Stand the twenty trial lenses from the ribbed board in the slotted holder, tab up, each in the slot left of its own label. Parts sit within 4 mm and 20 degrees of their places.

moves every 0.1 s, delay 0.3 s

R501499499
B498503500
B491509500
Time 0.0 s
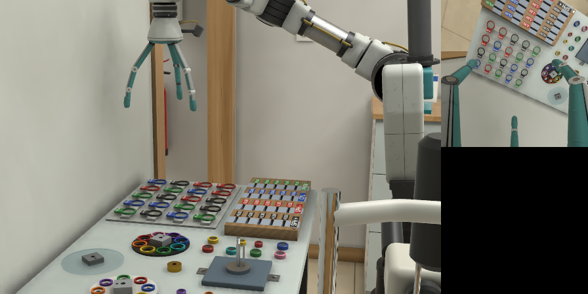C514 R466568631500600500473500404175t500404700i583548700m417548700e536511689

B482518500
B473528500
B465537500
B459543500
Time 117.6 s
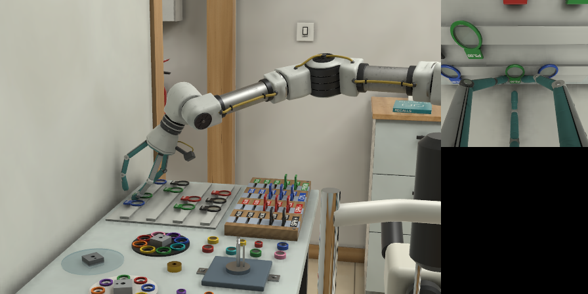C514 R441633651451586511440475424034t500476699i520512700m480511699e567555657

Rt500501500i499500500m501500500
Rt500503499i496497498m504498499
Ri496496498
R502497499t500505499i495495498m504497499
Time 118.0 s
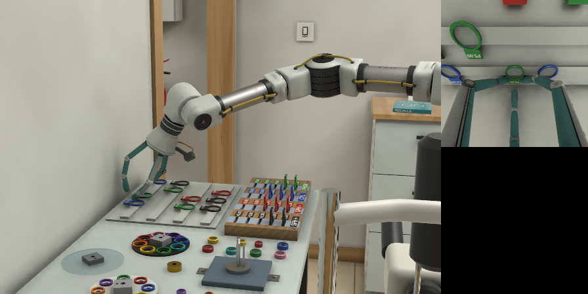C514 R441633651451586511439475424026t500480700i517511700m484510699e567555657

R503491499500500503500
R506484500501500505500t500504499e509490515
R516480503502500508500
R529481507502500510500
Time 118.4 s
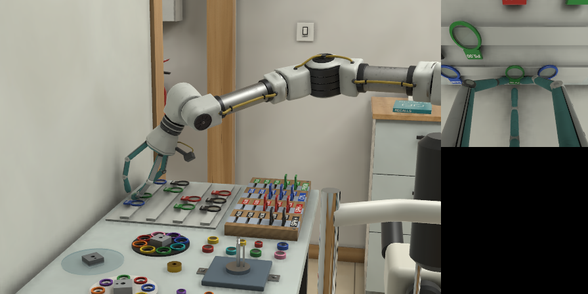C514 R441633650451586511440475424022t500481699i516510699m488507698e568555658

R545486511502500511500
R558490515502500511500
R566494517502500509500
R568496517501500508500e561503553
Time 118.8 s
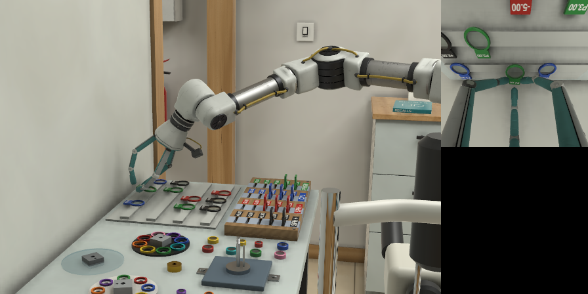C514 R447627653442581513442471424022t500481699i516510699m488507698e576550671

R568497517501499507500
R568498517501499506500
R568498517501500506500i497494499
R568499517501500506500
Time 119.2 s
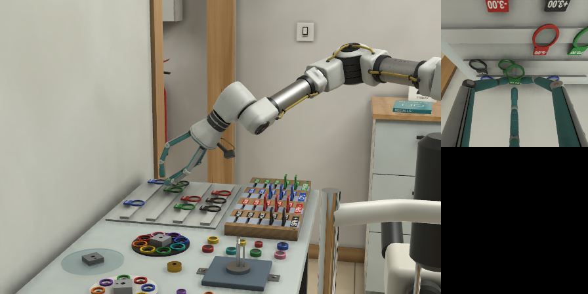C514 R468625659434574515445467423022t500481699i516510699m488507698e596551689

R565500516501500506500
R561502514501500506500e563512522
R551506508502500507500
R542511502502500507500
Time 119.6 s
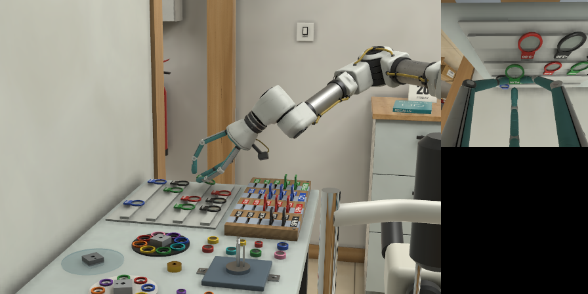C514 R489625666429569515448464423022t500481699i517510700m488507698e617555701

R530514497
R520512496
R513504496
R510497497
